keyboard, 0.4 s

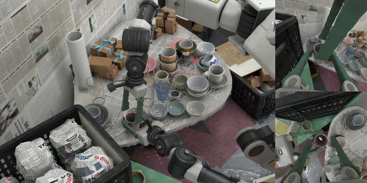R -91 1044 928, -15 98 -10, -57 0 82, 72. L -90 1081 926, -54 34 77, 82 0 58, 53. Camera 1300, -5 71 71, 100 6 0

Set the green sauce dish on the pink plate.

R> d20 r53 w16 i2 e2 x4 L> x10
